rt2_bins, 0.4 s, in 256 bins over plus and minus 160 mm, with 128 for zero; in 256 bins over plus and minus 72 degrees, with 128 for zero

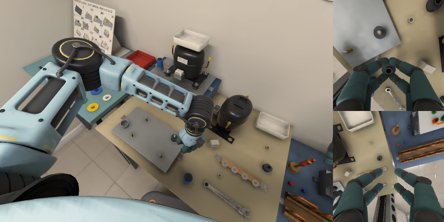R 315 -389 1034, 0 1 -100, -62 -79 -1, 24, tips 19 -20 131, 19 20 131, -19 20 131, -19 -20 131. L 343 -24 876, 0 0 -100, 63 -78 1, 0, tips 19 8 130, 19 -7 130, -19 -8 130, -19 8 130. Base. Camera 124 14 1379, 58 14 -80, 22 -97 0

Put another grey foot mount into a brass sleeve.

0 128 128 128 128 128 128 201 128 128 128 128 128 128 128 128 128 128 128 128 160 191 129 128 128 127 255 128 128 128 128 128 128 128 128 128 128 128 128 128 128 128
